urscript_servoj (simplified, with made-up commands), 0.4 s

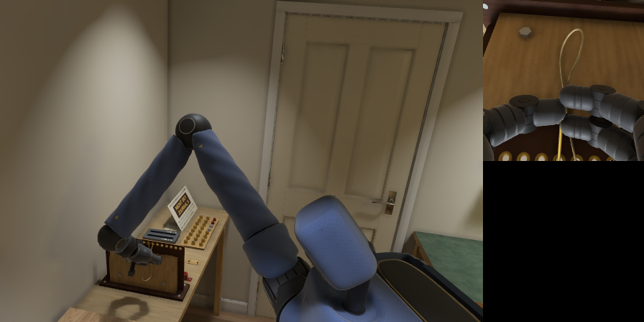R joints -29 134 -10 118 -75 -4 154, 443 -805 178, -29 -64 -71, 91 -42 0, 0, tips 0 -10 158, 15 6 159, -15 8 160. Torso joints 646. Base. Camera 442 474 1073, -26 -91 -33, -97 25 7
servoj([-0.5000, 2.3302, -0.1758, 2.0527, -1.3103, -0.0680, 2.6886])
rq_move(255)
set_thumb([0.000, -0.010, 0.158])
set_index([0.015, 0.006, 0.159])
set_middle([-0.015, 0.008, 0.160])
set_torso([0.646])
set_base([0.000, 0.000, 0.0000])

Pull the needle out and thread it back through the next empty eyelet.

servoj([-0.5130, 2.3825, -0.1889, 2.0566, -1.3423, -0.0728, 2.7073])
set_thumb([0.000, -0.008, 0.156])
set_index([0.015, 0.004, 0.158])
set_middle([-0.015, 0.005, 0.159])
set_torso([0.645])
set_base([0.000, 0.000, -0.0004])
